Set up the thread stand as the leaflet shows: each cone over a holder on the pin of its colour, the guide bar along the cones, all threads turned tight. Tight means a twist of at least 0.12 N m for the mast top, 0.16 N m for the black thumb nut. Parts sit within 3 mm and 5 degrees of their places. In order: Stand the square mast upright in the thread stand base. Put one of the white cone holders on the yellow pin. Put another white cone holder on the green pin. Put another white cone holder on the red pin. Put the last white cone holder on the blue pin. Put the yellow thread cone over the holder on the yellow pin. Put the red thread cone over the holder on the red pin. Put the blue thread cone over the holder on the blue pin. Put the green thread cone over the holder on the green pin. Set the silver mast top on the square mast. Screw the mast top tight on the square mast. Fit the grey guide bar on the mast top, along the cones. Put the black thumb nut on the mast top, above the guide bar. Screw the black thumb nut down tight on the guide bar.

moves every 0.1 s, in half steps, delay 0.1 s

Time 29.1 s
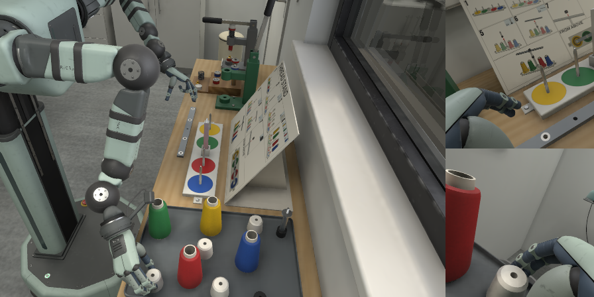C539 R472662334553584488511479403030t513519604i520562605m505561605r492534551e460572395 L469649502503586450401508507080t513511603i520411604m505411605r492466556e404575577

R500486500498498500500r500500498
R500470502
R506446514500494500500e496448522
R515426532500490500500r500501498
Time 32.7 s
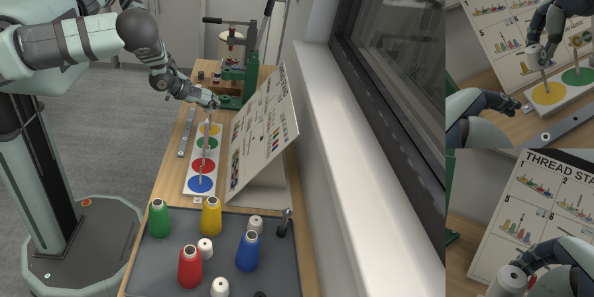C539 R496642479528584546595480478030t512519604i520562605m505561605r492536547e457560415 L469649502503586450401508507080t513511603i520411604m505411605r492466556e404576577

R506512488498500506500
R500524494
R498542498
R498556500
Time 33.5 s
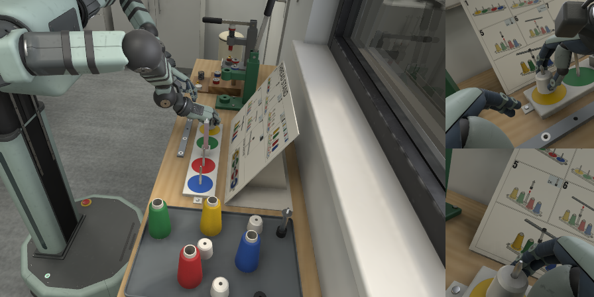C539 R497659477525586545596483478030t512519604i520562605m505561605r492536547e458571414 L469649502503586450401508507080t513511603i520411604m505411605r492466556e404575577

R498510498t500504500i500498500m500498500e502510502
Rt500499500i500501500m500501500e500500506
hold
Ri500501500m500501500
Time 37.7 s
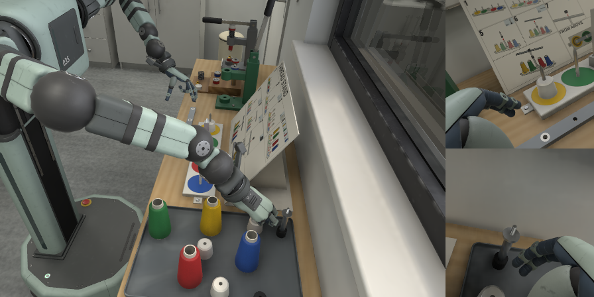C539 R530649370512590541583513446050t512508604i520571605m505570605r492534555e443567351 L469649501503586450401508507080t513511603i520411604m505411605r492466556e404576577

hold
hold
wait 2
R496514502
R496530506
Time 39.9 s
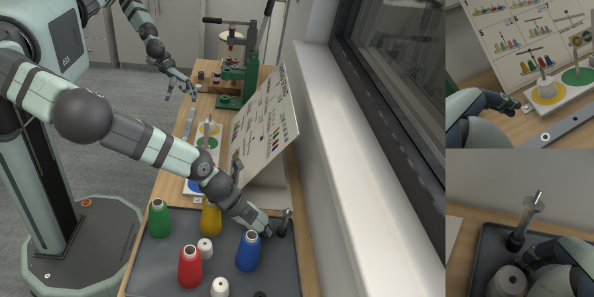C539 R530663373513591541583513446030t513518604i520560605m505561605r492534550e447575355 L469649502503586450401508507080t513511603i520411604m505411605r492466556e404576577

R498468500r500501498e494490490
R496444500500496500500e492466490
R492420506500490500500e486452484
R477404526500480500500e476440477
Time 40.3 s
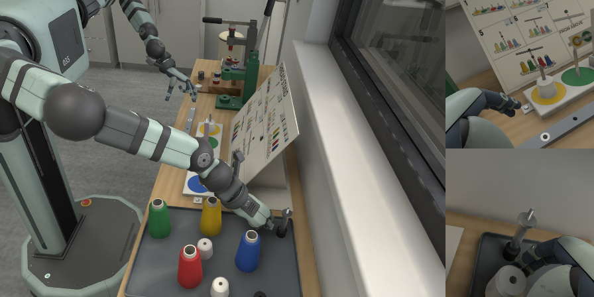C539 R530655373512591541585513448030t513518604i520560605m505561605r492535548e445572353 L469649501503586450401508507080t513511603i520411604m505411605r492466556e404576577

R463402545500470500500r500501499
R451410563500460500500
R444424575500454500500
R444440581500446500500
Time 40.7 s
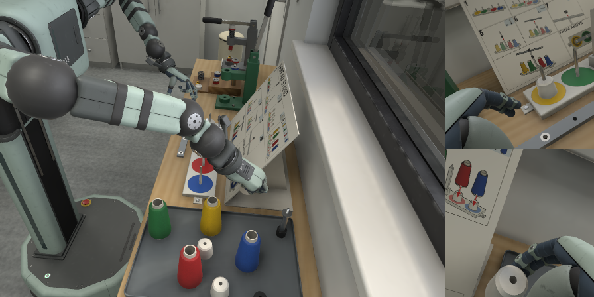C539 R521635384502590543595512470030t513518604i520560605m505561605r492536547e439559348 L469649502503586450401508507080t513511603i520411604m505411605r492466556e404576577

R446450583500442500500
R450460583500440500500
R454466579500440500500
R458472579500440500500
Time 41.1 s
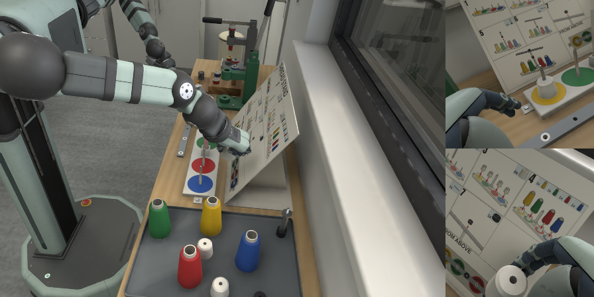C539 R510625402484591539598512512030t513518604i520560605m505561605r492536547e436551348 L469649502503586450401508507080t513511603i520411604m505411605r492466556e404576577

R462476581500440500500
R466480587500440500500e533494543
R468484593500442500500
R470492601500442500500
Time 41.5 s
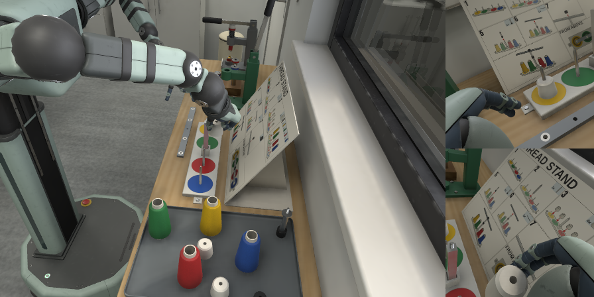C539 R502621420468591528583512554030t513518604i520560605m505561605r492536547e441548355 L469649502503586450401508507080t513511603i520411604m505411605r492466556e404576577

R474498611500442500500
R479510616502450500500
R485522616502456500500
R492542598500466500500
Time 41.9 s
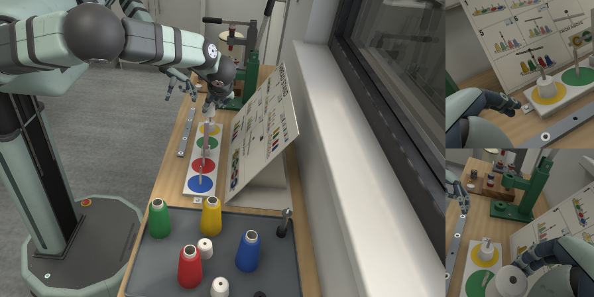C539 R497622444460591513556513582030t513518604i520560605m505561605r492536547e451548372 L469649502503586450401508507080t513511603i520411604m505411605r492466556e404575577

R494560576500472500500
R497572542502482500500
R498570516502490498500
R498554500
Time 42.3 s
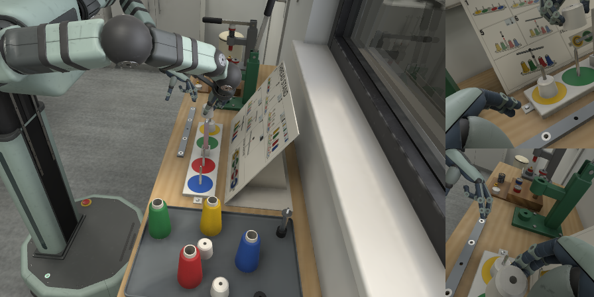C539 R497635458458590506539513591030t513518604i520560605m505561605r492536547e458557390 L469650502503586450401508507080t513511603i520411604m505411605r492466556e404576577

R498534498
R498514498
hold
R498498498
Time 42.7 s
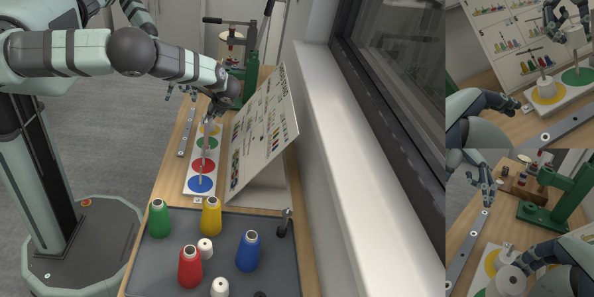C539 R497641458458591506538512592030t513518604i520560605m505561605r492536547e459562392 L469649502503586450401508507080t513511603i520411604m505411605r492466556e404576577

hold
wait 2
R500502498502500498500
R502506498502500494500
R502514498
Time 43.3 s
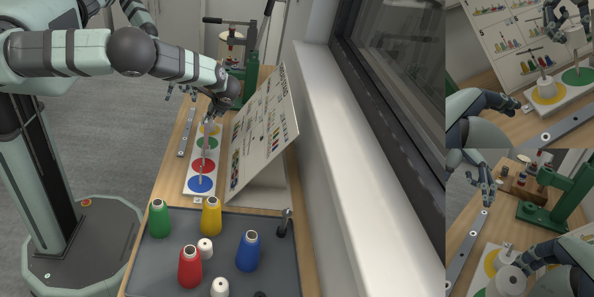C539 R497642458459591506538511592030t513518604i520560605m505561605r492536547e459563392 L469649502503586450401508507080t513511603i520411604m505411605r492466556e404576577

R500526498
R498544498
R498556498
R496560498
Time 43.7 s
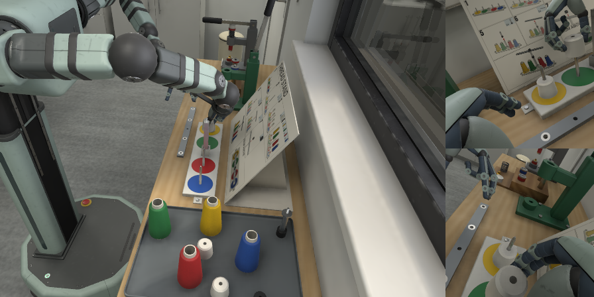C539 R498648458461592506539510592030t513518604i520560605m505561605r492536547e459566393 L469649502503586450401508507080t513511603i520411604m505411605r492466556e404576577

R498554496
R498540498
R498524498t501512498i500494499m499493498
R498510498t500504500i500498500m500498500
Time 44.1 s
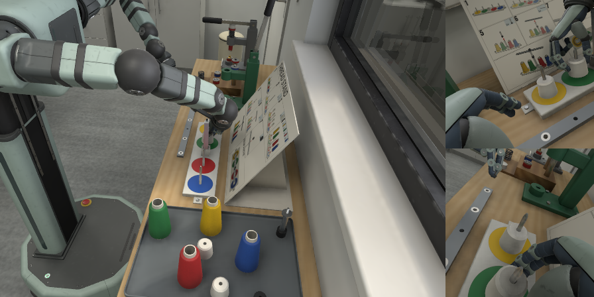C539 R498659458460592506538510592030t513518604i520560605m505561605r492536547e460575395 L469649502503586450401508507080t513511603i520411604m505411605r492466556e404576577

Rt500499500i500501500m500501500
hold
Ri500501500m500501500
Rt500499500i500501500m500501500
Rt500497500i500503500m500503500
Rt500493500i500507500m500507500r500499502
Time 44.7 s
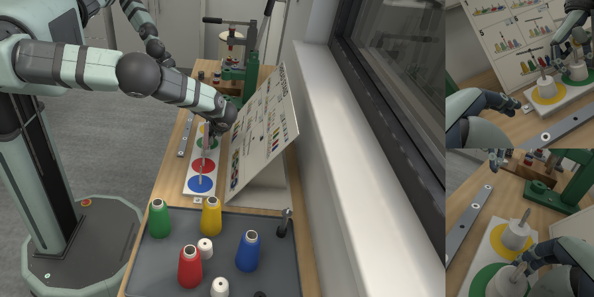C539 R498661458461592506539510592033t513516604i520562605m505562605r492536547e460576396 L469649502503586450401508507080t513511603i520411604m505411605r492466556e404576577

Rt500493500i500507500m500508500r500498505
Ri500506500r500498506
Rr500499505
Rr500500504
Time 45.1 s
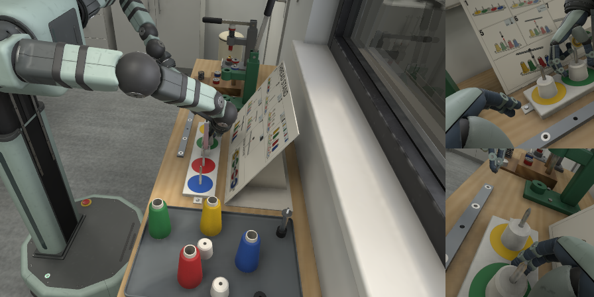C539 R498661458461592506539510592047t512509604i520569605m505570605r492534551e460576396 L469649502503586450401508507080t513511603i520411604m505411605r492466556e404576577

hold
hold
hold
R502486498
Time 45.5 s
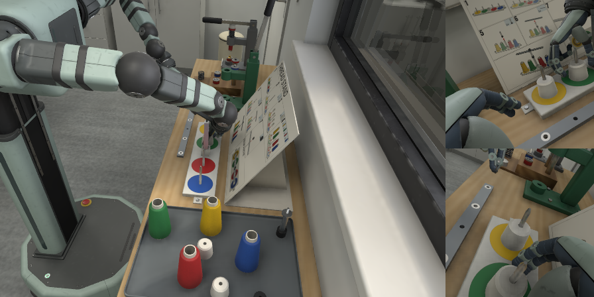C539 R498661458461592506539510592049t512508604i520571605m505571605r492534555e460576396 L469649502503586450401508507080t513511603i520411604m505411605r492466556e404576577

R510470496
R520448490502502500500
R528432479502506500500
R531428449502510500500
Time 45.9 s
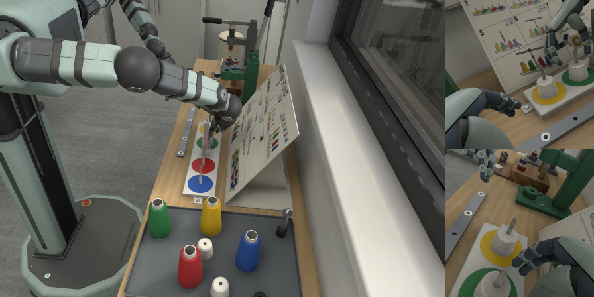C539 R501653457461592507540510591049t512508604i520571605m505571605r492534555e460573395 L469649502503586450401508507080t513511603i520411604m505411605r492466556e404576577

R528430421502512498500
R522442396502516498500e484464418
R515454384504520498500
R511466376504524500500
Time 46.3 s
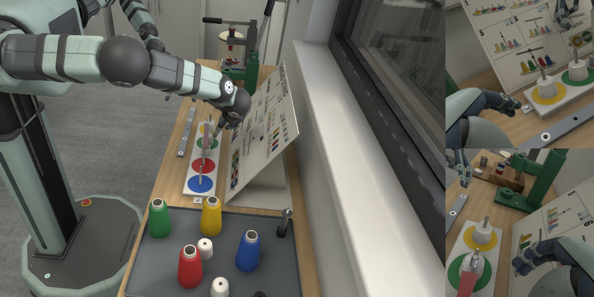C539 R507640439463592513550508587049t512508604i520571605m505571605r492534555e458563382 L469649502503586450401508507080t513511603i520411604m505411605r492466556e404575577

R507472374504526498500
R505480376506530498500
R503484376506532498500
R501488372506536498500
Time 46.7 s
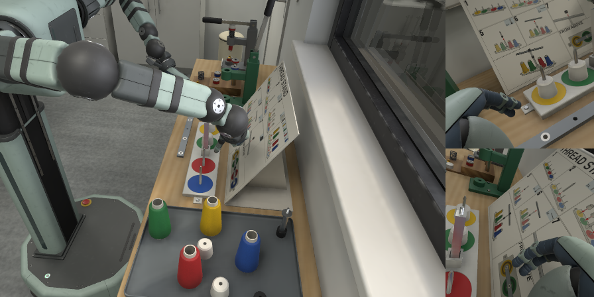C539 R509634413468591524567504574049t512508604i520571605m505571605r492534555e449559362 L469649502503586450401508507080t513511603i520411604m505411605r492466556e404576577

R499492372506538498500
R499496372508540498500e444520431
R499498372508540498500
R497502372506538498500
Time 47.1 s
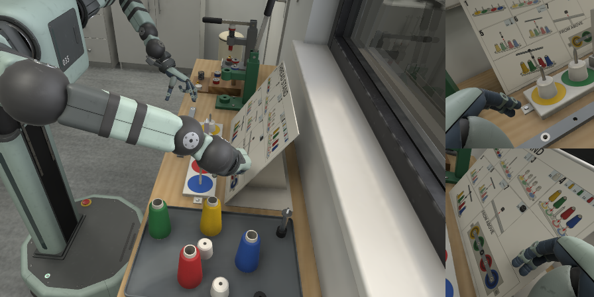C539 R510633386478590537585499552049t512508604i520571605m505571605r492534555e437560345 L469649502503586450401508507080t513511603i520411604m505411605r492466556e404576577

R495504374506536498500
R495508376506534498500
R495512376506532498500
R495516376504528498500
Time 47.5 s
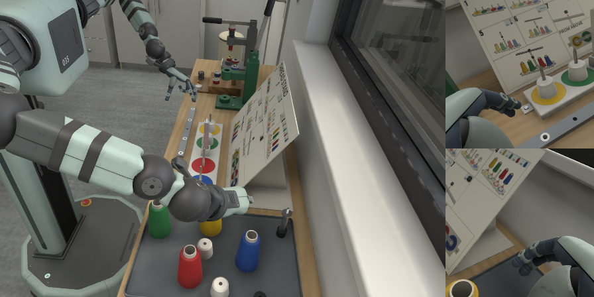C539 R509635359490588546596496528049t512508604i520571605m505571605r492534555e426564336 L469649501503586450401508507080t513511603i520411604m505411605r492466556e404575577

R495522378504524498500
R495532384504520498500
R494540392502518498500
R496546418502514500500
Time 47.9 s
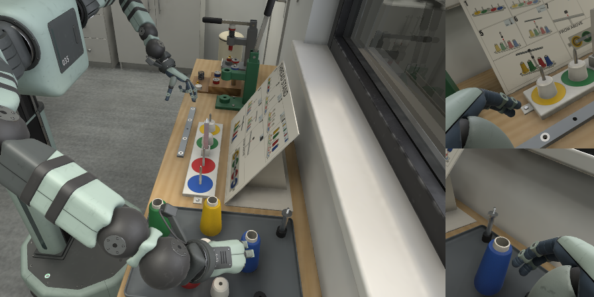C539 R508640333499587549599494511049t512508604i520571605m505571605r492534555e424572334 L469649501503586450401508507080t513511603i520411604m505411605r492466556e404575577

R497550446502510500500
R496544478500508500500
R496530498
R498512504
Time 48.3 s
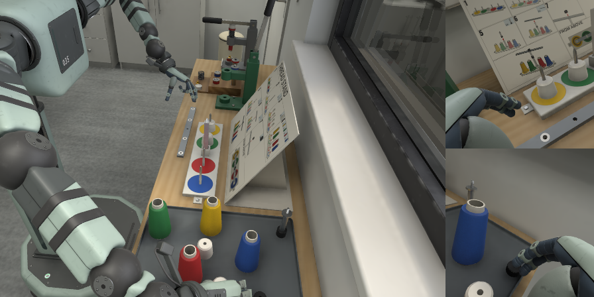C539 R508650323503586550600495504049t512508604i520571605m505571605r492534555e428585338 L469649501503586450401507507080t513511603i520411604m505411605r492466556e404575577

hold
hold
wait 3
R498496504
hold
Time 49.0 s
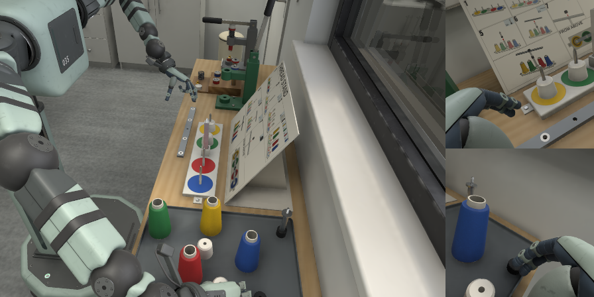C539 R508651323503587550600495504049t512508604i520571605m505571605r492534555e428586338 L469649501503586450401508507080t513511603i520411604m505411605r492466556e404575577

hold
hold
R498506506
R496514512500502498500
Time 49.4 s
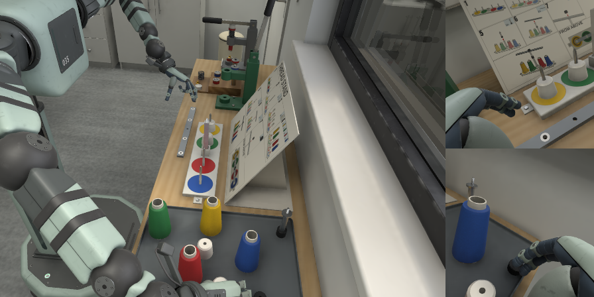C539 R508651323503587550600494504049t512508604i520571605m505571605r492534555e428586338 L469649501503586450401508507080t513511603i520411604m505411605r492466556e404575577

R496526520
R495536524
R497540526
R499534524t500502500i500498500m500498500
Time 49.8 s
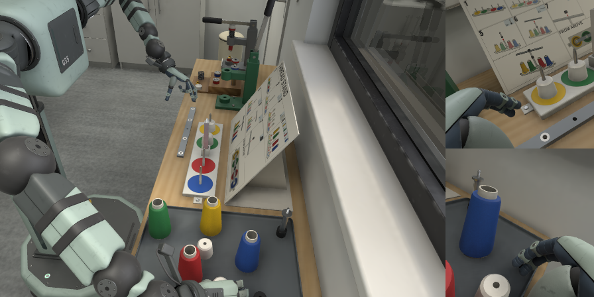C539 R508658328504587550600494503049t512508604i520571605m505571605r492534555e427588338 L469649501503586450401508507080t513511603i520411604m505411605r492466556e404575577

R500522516t500506500i500495500m500495500
R498514510t500509500i500491500m500491500
R498506506t500511500i500489500m500489500
Rt500501500i500499500m500499500
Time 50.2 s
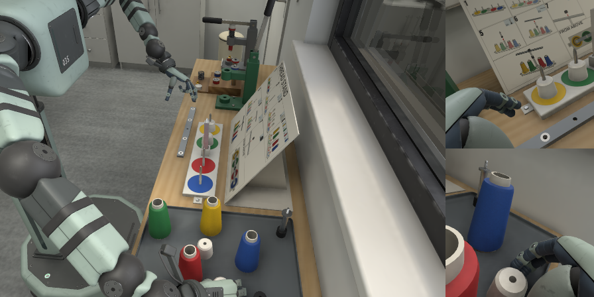C539 R508663330504587550600494503037t513514604i520565605m505565605r492534555e428591339 L469649501503586450401508507080t513511603i520411604m505411605r492466556e404575577

Rt501506499i499497499m500497499
Rt501513497i499495499m500495498r500500497
Rt501518496i499491498m500491497
hold
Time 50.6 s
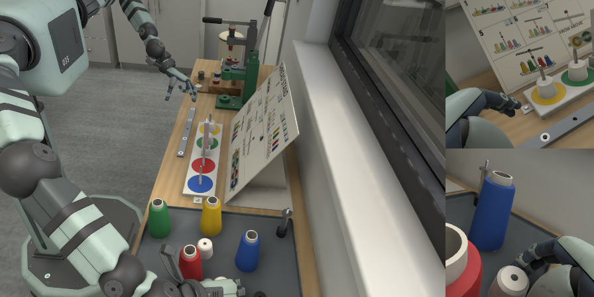C539 R508663331504587550600494503031t513518604i520562605m505562605r492534554e428591339 L469649501503586450401508507080t513511603i520411604m505411605r492466556e404575577

Ri499491499m500491498r500500498
Rr500500498
Rr500500498
Ri499492498r500500498
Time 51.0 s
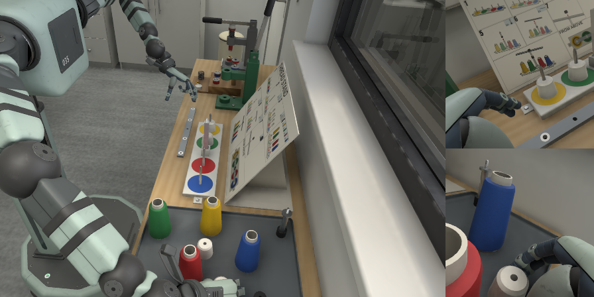C539 R508663331504587550600494503030t513518604i520561606m506561605r492534551e428591339 L469649501503586450401508507080t513511603i520411604m505411605r492466556e404575577

R498496500
R498484500t501516496r500500498
R498468502
R498442502
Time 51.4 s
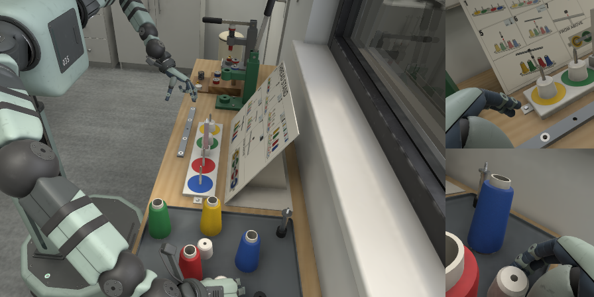C539 R508661331504587550600494503030t513518604i520561605m506561605r492534549e427590339 L469649501503586450401508507080t513511603i520411604m505411605r492466556e404575577

R496420504r500501499
R496412512500502500500
R493414528500504500500e463436475
R489418558500506500500e449448473
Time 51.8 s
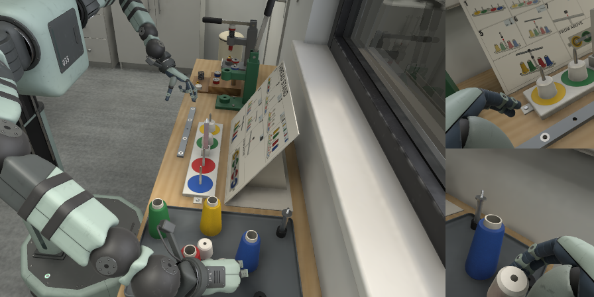C539 R508645332505587550600494501030t512518604i520561605m506561605r492535548e423577333 L469649501503586450401508507080t513511603i520411604m505411605r492466556e404575577

R484424586500510500500r499501499
R482434604500512500500
R482446614500514500500
R481460620500518500500
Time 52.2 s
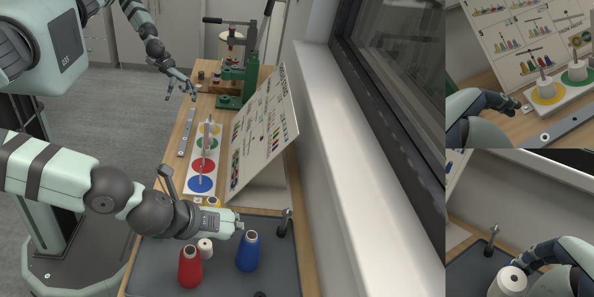C539 R505631351509587549600494493030t512518604i520561605m506561605r491536547e411568328 L469649501503586450401508507080t513511603i520411604m505411605r492466556e404575577

R479470622502520500500
R479480622502522500500
R479488624500522500500
R479498624500522500500
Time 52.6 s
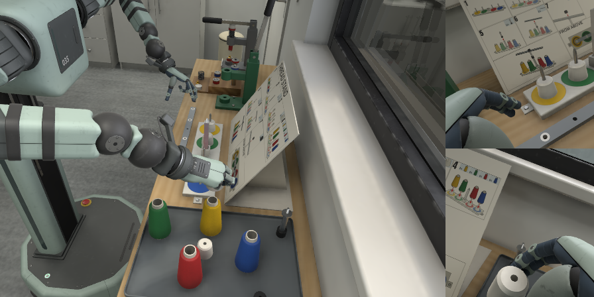C539 R502625377517586547597494478030t512518604i520561605m506561605r491536547e409565327 L469649501503586450401508507080t513511603i520411604m505411605r492466556e404575577

R479508624500522500500e581474542
R479518622502522500500e601478560
R481526620502520500500e614476585
R481534616502516500500e618486605
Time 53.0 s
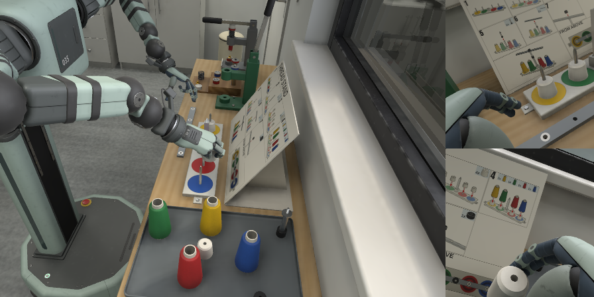C539 R498628403524587544592494462030t512518604i520561605m506561605r491536547e425559336 L469649502503586450401508507080t513511603i520411604m505411605r492466556e404575577

R482540612500514500500e611498622
R484544594500510500500
R486542574502508500500
R489534544
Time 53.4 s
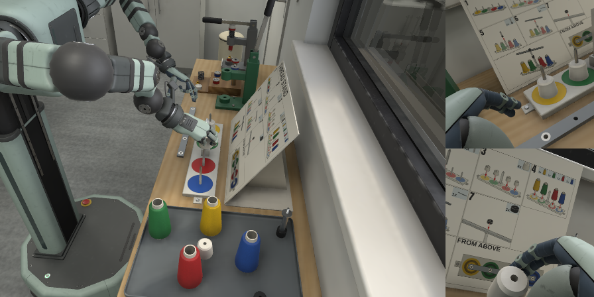C539 R495637425528587541589493455030t512518604i520561605m506561605r491536547e448558360 L469649502503586450401508507080t513511603i520411604m505411605r492466556e404576577

R494524518
R498514504500502500500
R498504500
hold
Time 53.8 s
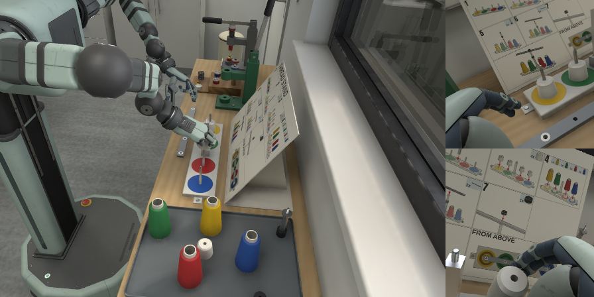C539 R495641429529587541588493453030t512518604i520561605m506561605r491536547e453562369 L469649501503586450401508507080t513511603i520411604m505411605r492466556e404576577

hold
hold
hold
R498500494
hold
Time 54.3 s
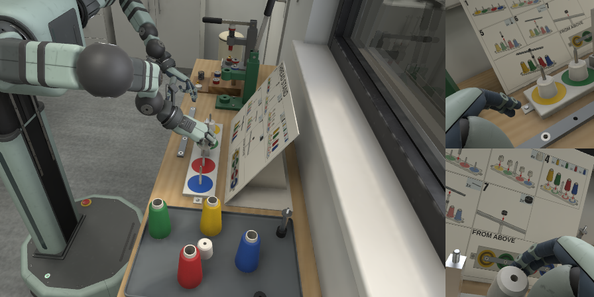C539 R495641429529587541588493453030t512518604i520561605m506561605r491536547e453562369 L469649502503586450401508507080t513511603i520411604m505411605r492466556e404576577

R498498496
hold
hold
R494502500498500502500
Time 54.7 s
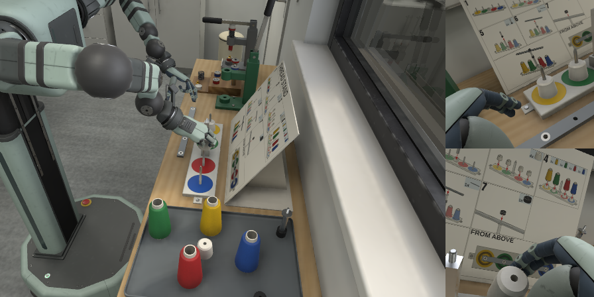C539 R495641428529587541588493453030t512518604i520561605m506561605r491536547e453562369 L469649502503586450401508507080t513511603i520411604m505411605r492466556e404576577

R492506502
R494516502498500502500
R496526498
R498542498
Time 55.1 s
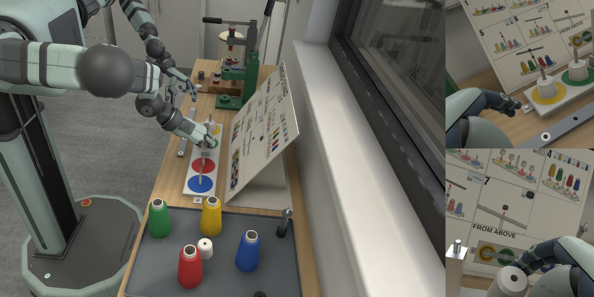C539 R494644429527588540588494453030t512518604i520561605m506561605r491536547e454563370 L469649502503586450401508507080t513511603i520411604m505411605r492466556e404576577

R498556498
R496560498
R496554498
R496540498
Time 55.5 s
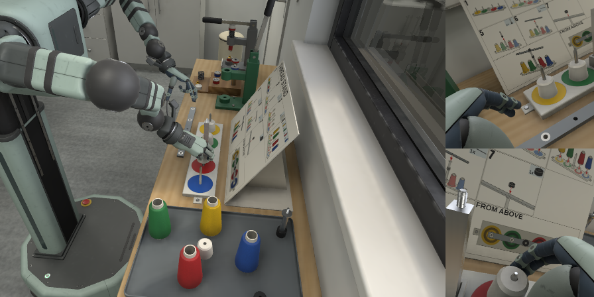C539 R494656429527588540588494453030t512518604i520561605m506561605r491536547e455569371 L469649502503586450401508507080t513511603i520411604m505411605r492466556e404576577

R498524498t502512498i500494499m499494499
R498510500t500504500i500498500m500498500
Rt500499500i500501500m500501500
hold
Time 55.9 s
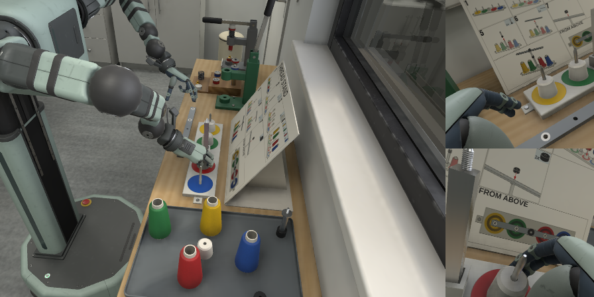C539 R494661429527588539588494453031t513518605i520561605m505561606r491536547e455573372 L469649502503586450401508507080t513511603i520411604m505411605r492466556e404576577

Rt500499500i500501500
Ri500501500m500501500
Rt500497500i500503500m500503500
Rt500494500i500506500m500507500r500499502
Rt500492500i500507500m500508500r500499504
